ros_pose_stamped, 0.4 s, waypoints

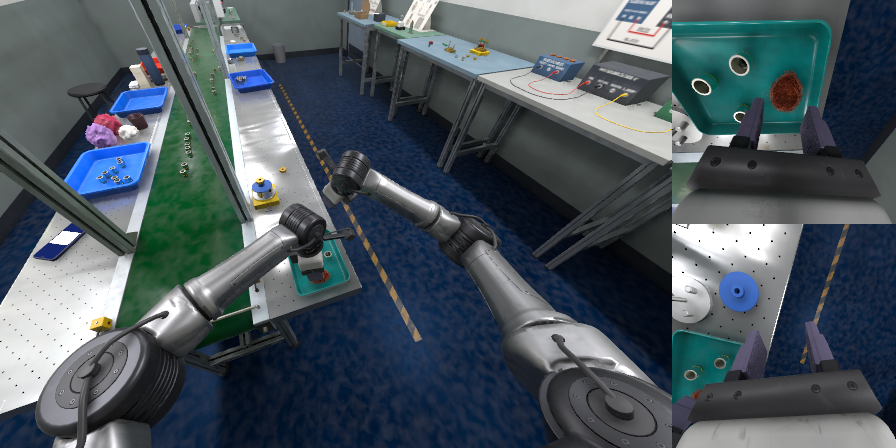R 620 -356 120, 49 -10 -87, 12 -98 18, 50. L 486 -185 65, -4 -6 -100, -87 50 0, 47. Base. Head -38 50. Camera 220 -48 592, 50 -40 -77, -62 -79 0
right_pose: {position: {x: 0.6203, y: -0.3564, z: 0.1197}, orientation: {x: 0.963, y: 0.080, z: 0.249, w: 0.072}}
right_gripper: {position: 0.0495}
left_pose: {position: {x: 0.4860, y: -0.1853, z: 0.0646}, orientation: {x: 0.502, y: -0.864, z: 0.016, w: 0.031}}
left_gripper: {position: 0.0470}
base: {forward: 0.0000, left: 0.0000, turn_left: 0.000}
head: {pan: -0.665, tilt: 0.874}

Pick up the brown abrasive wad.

right_pose: {position: {x: 0.6204, y: -0.3559, z: 0.1194}, orientation: {x: 0.963, y: 0.080, z: 0.249, w: 0.071}}
left_pose: {position: {x: 0.4841, y: -0.1877, z: 0.0252}, orientation: {x: 0.510, y: -0.860, z: 0.001, w: 0.001}}
left_gripper: {position: 0.0464}
base: {forward: 0.0001, left: 0.0001, turn_left: 0.000}
head: {pan: -0.664, tilt: 0.874}
